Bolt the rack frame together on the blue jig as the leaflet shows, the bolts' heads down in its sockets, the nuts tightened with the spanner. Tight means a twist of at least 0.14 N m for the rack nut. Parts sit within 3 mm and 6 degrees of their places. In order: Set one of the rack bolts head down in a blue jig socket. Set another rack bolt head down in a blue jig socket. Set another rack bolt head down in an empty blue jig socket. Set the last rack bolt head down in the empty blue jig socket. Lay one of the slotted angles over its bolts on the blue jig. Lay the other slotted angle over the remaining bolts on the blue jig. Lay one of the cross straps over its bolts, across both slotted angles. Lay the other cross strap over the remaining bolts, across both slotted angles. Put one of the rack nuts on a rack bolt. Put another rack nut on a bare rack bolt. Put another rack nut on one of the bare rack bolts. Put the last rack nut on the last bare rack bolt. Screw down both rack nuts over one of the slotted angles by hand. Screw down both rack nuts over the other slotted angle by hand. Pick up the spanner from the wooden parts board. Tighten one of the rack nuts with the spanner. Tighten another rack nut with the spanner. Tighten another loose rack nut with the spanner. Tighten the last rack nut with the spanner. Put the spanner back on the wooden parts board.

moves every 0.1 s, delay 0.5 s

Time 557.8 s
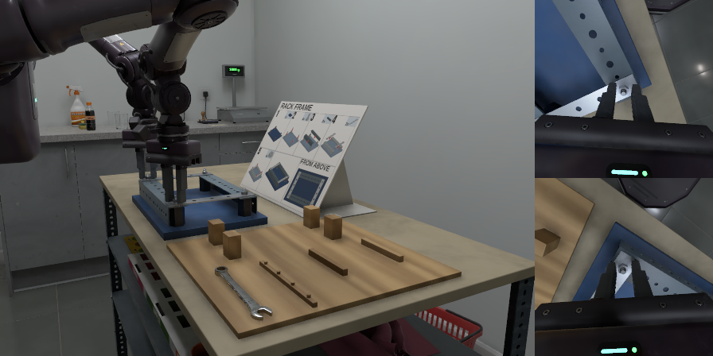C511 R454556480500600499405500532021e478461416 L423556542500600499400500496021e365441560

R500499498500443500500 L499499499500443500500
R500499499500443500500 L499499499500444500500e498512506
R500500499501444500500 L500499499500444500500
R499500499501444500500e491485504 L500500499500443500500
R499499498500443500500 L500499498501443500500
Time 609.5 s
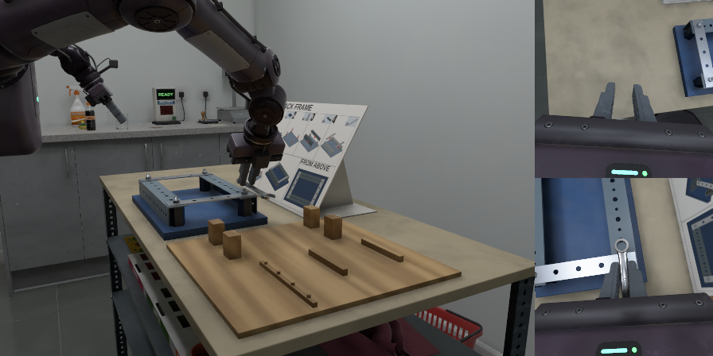C511 R493550492476581553591500542012e468465395 L393522597555582515526500403024e288451552

R500500499
hold
hold
hold
R499499499
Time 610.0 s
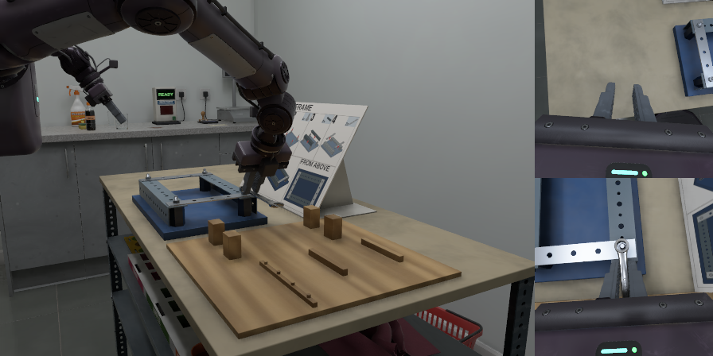C511 R494553490474582552590500544012e468466396 L393522597555582515526500403024e287451552

R499499499500501500500
R499500499500502500500
R499502499
hold
R499501499
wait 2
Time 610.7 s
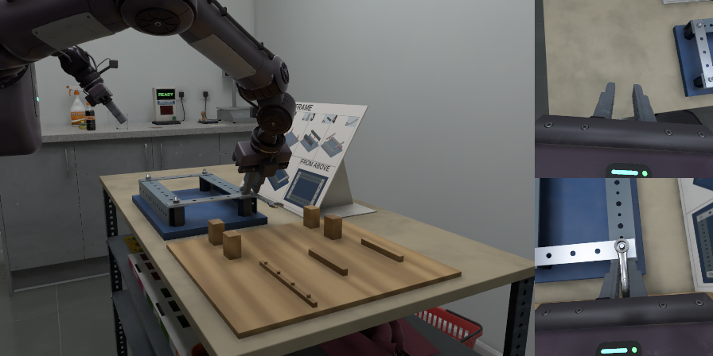C511 R493553491475582552590500543012e468466395 L393522597555582515526500403024e287451552

hold
R499499499
R499500499
R499501499500502500500
R498501498500505500500
R496500498500510500500
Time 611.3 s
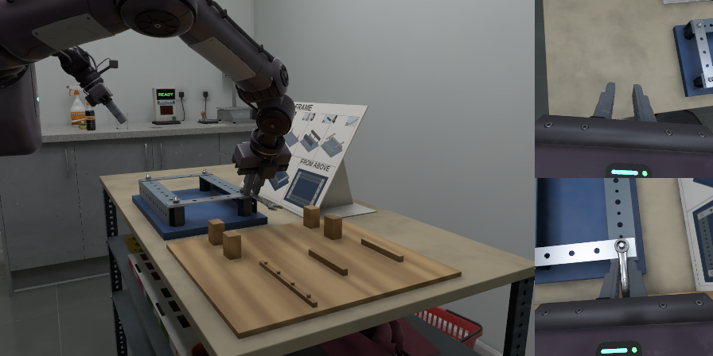C511 R493554490475582552590500543012e468467395 L393522597555582515526500403024e287451552

R495499498500514500500
R494500498500516500500
R494500498500518500500e495503486
R494500498501519500500e494502486
R493500499501519501500
R493500499500519501500
R493499499500519500500
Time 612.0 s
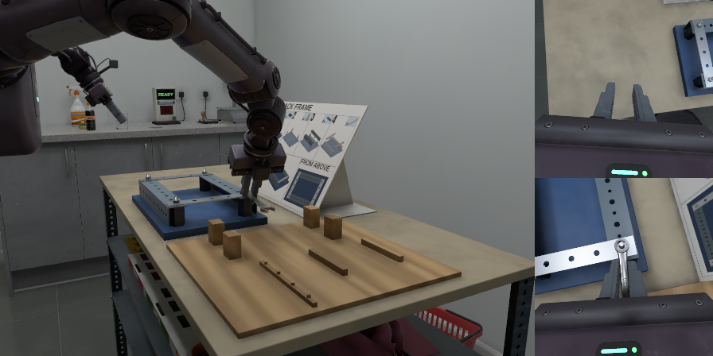C511 R492555490485582555597500526012e466469388 L393522597555582515525500403024e288451552

R493500500500519501500
R493500500500519501500
R493500501500519501500
R493500501500519501500
R493500501501518500500
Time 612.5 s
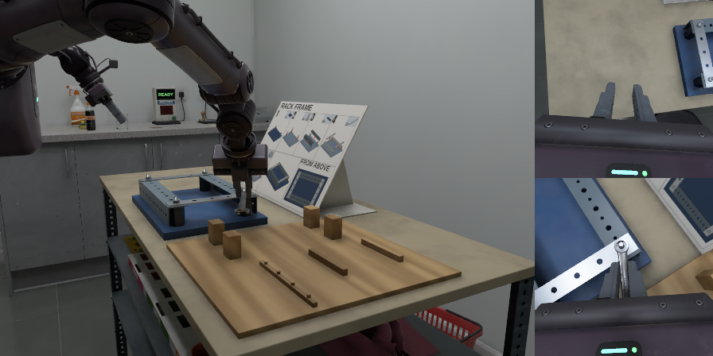C511 R489555490507582557599499489012e463471382 L393522597555582515526500403024e288451552

R494500502501517500500
R495500501500513501500
R496500501500508501500e504494511
Re503495509
hold
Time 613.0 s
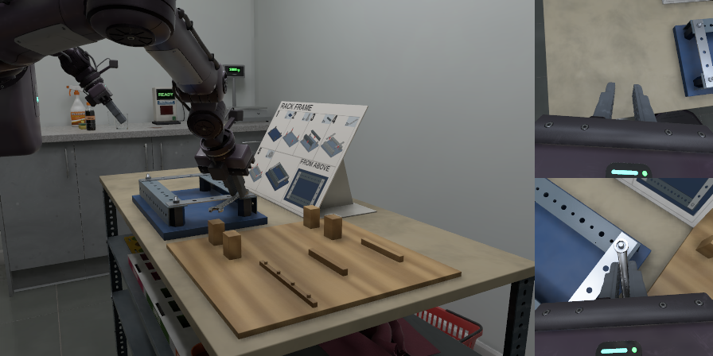C511 R487555490527582551589499454012e465471385 L393522597555582515526500403024e288451552

hold
hold
hold
R498500499500499501500
R499499499500496501500
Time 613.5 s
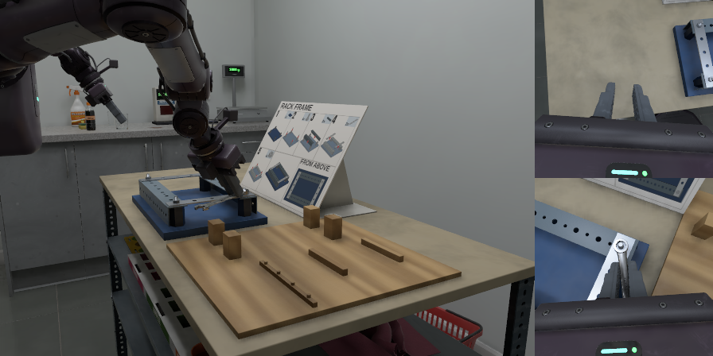C511 R486555491535581546580499440012e466469389 L393522597555582515526500403024e288451552

R500499498501494500500
R500499498501495500500
R500498498500497500500
R500496499
R499494499
R499492499
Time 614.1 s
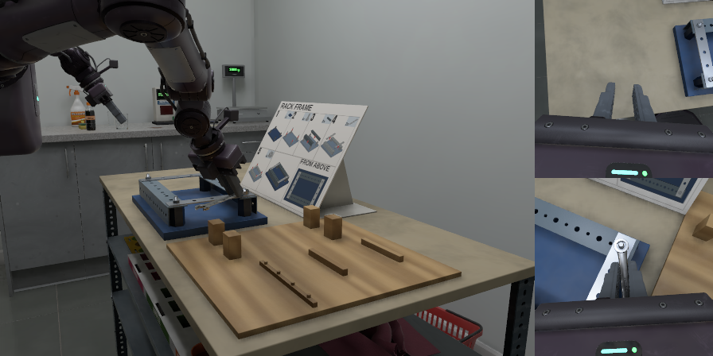C511 R486555491532581548583500444012e465470387 L393522597555582514526500403024e288451552

R500491498
R500492499
R500493499
hold
R499498499
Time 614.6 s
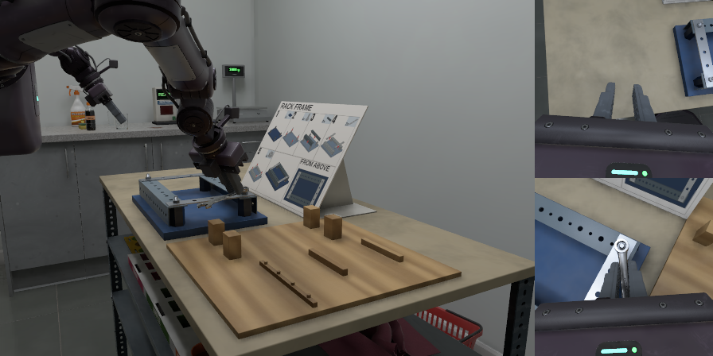C511 R486552491531581549585500447012e465469386 L392522597555582515526500403024e288451552

hold
hold
R500497493500498500500
R501495484500494500500
R505494472501489500500
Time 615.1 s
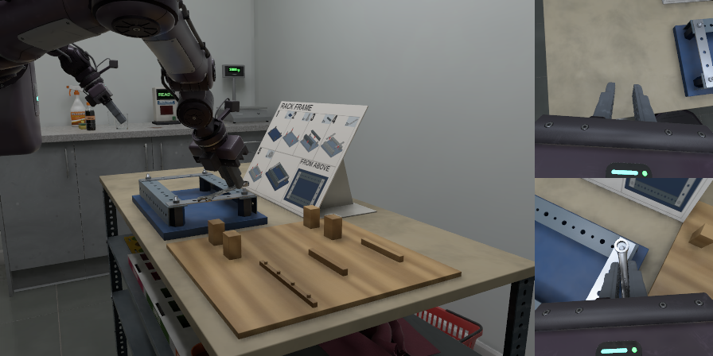C511 R486550491531581549585500447012e464468385 L393522597555582515526500403024e288451552

R510494462501485500500
R515496453500481500500
R519498447500478500500
R521499445500478500500
R520499444500479500500
R516500442500479500500
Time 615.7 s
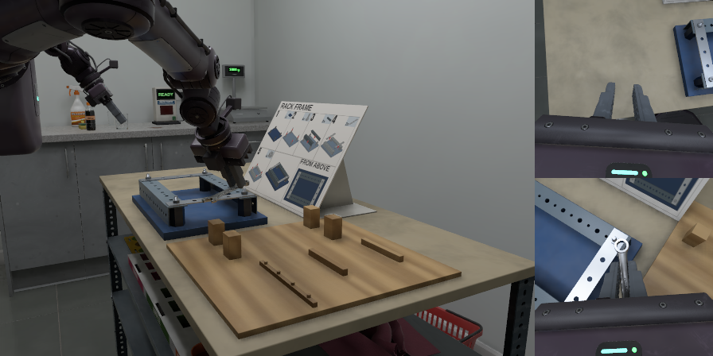C511 R488548480523581554592500461012e456471371 L392522597555582514525500403024e288451552

R511501441500479500500
R504504442499481500500
R497509444499482500500
R487518450499484500500
R479526458499486501500
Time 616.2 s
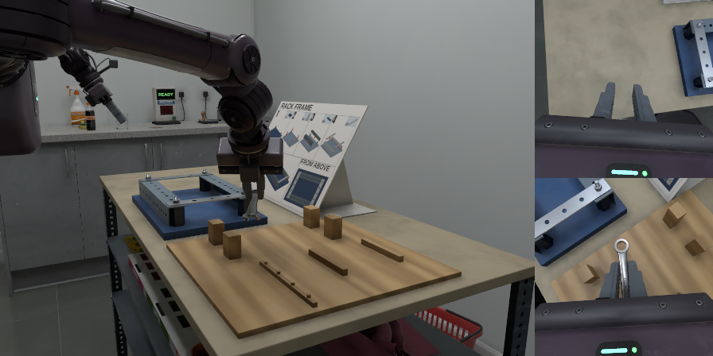C511 R498547449500580559600500501012e443477357 L393522597555582515526500403024e288451552

R475530468499489501500
R477531478499492500500
R483525487499495499500
R489516493
R494507497500499500500
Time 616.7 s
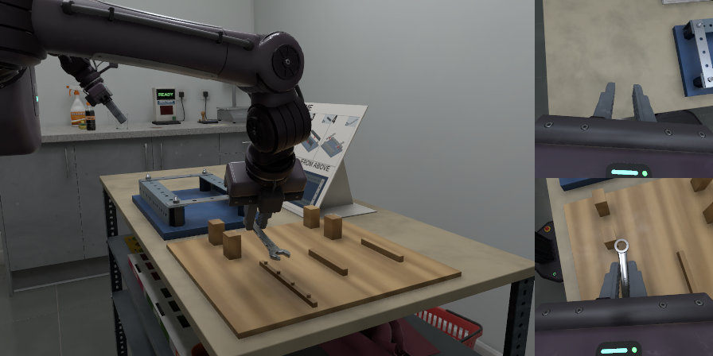C511 R494555420481580557595500532012e439480355 L393522597555582515525500403024e288451552

hold
hold
hold
hold
hold
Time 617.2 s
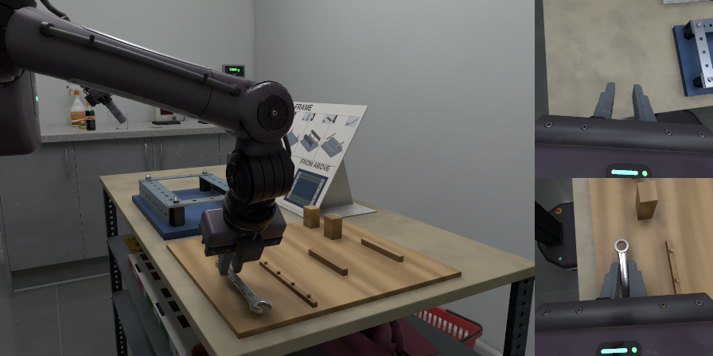C511 R487567413476580555592500540012e436482353 L393522597555582515526500403024e288451552

hold
R500499501
hold
R499499500
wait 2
R499500500
R499501500
R499503500
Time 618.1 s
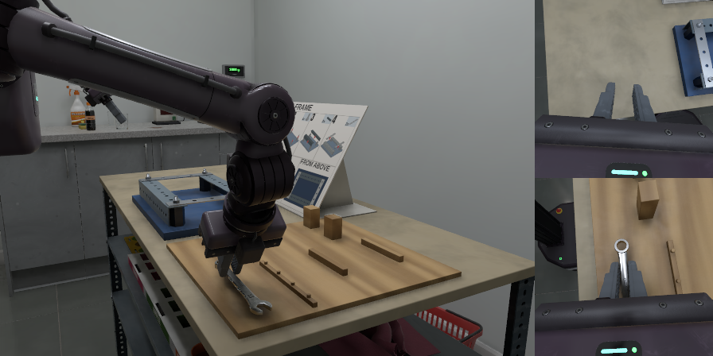C511 R487567413476580555592500540012e437482353 L393522597555582515526500403024e288451552

R499504500
R499504499
R499504499
R499503500
R499502500
R499502500
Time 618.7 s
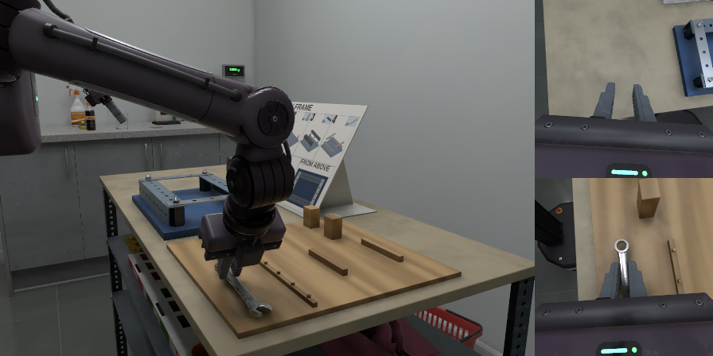C511 R487568413476580555592500540012e437482354 L393522597555582515526500403024e288451552

R499499500
hold
hold
hold
hold
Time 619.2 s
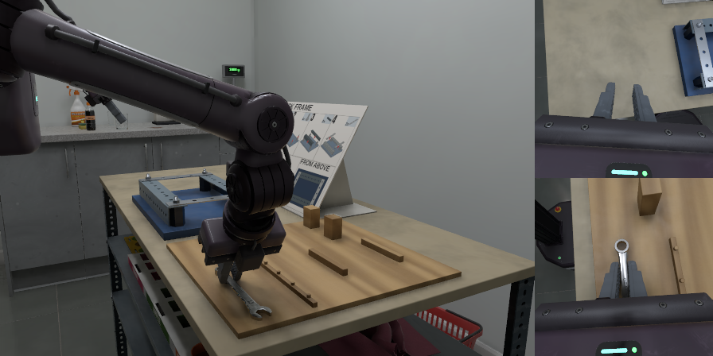C511 R487569413476580554591500540012e438482354 L392522597555582515525500403024e288451552

hold
R499500500500500500518
hold
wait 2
R499499500
hold
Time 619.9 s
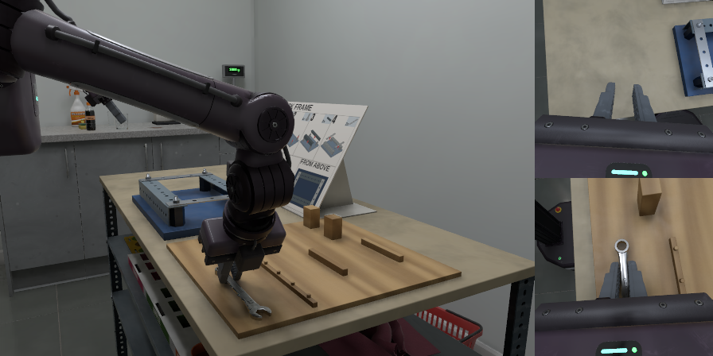C511 R487569413476580554592500540012e437482354 L393522597555582515526500403024e288451552

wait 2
R499495500
R499490500
R500484499500502500500
R501477498500506500530
R501471497500510500500
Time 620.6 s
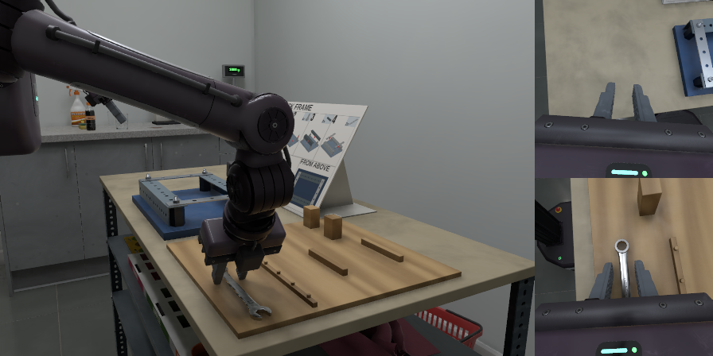C511 R487570413476580554592500540030e437482354 L393522597555582515526500403024e288451552

R503468496500513500500
R504467495500515500500
R504467495500516500500
R504470495500515500500e481501493
R504474496500513500500e485497495
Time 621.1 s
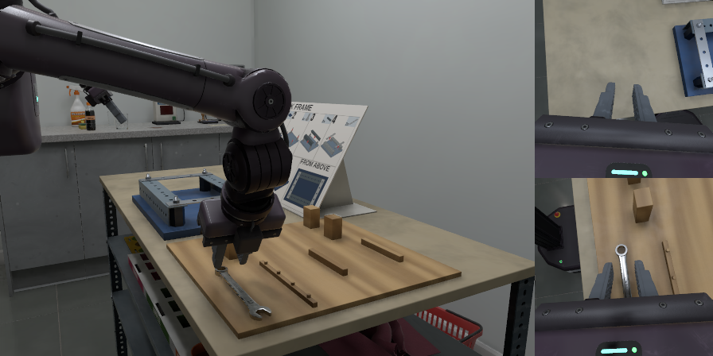C511 R487559412481580556595500532030e432483351 L393522597555582515526500403024e288451552

R502481497500510500500e489497496
R501488498500506500500
R500494499500503500500
R500498500
hold
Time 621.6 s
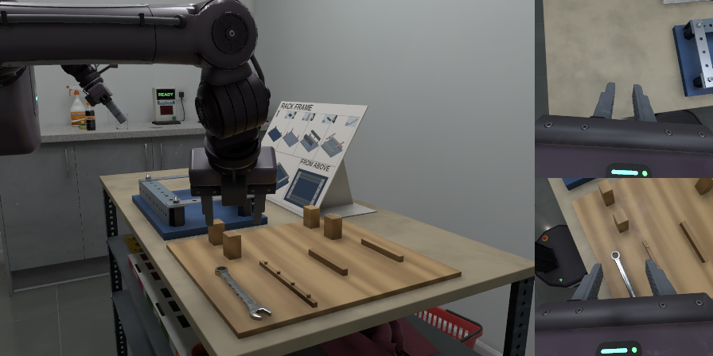C511 R490543410498581559600500504060e421485346 L393522597555582515526500403024e288451552

hold
hold
hold
hold
hold
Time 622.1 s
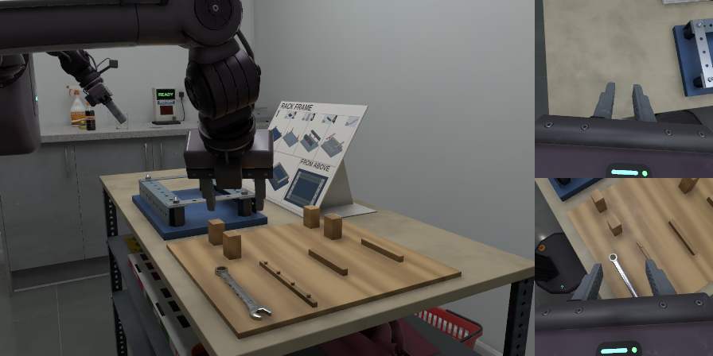C511 R491539409501581559600500498060e419485346 L393522597555582515526500403024e288451552

hold
hold
hold
hold
hold
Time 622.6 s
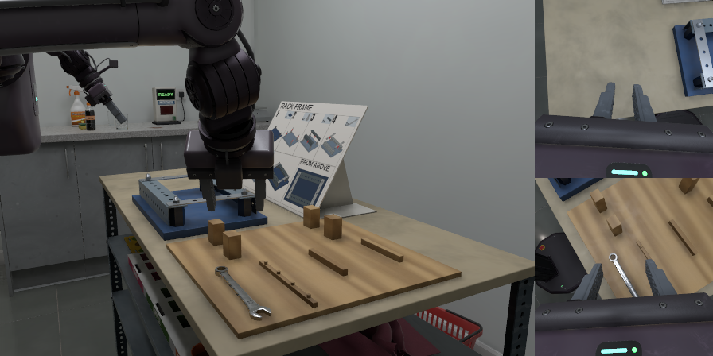C511 R491540409501581559600500498060e419485346 L393522597555582515526500403024e288451552

hold
hold
hold
hold
hold
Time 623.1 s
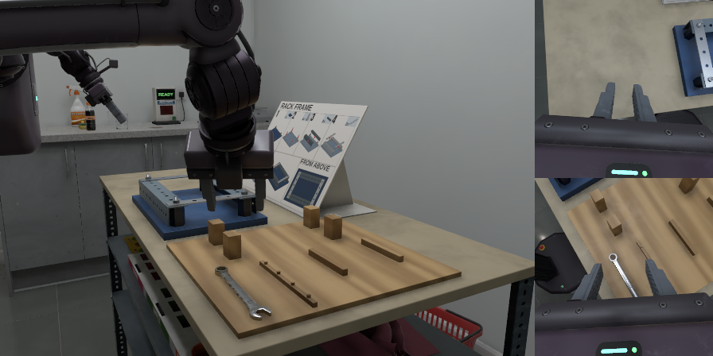C511 R491540409501581559600500498060e419485346 L393522597555582515526500403024e288451552

done
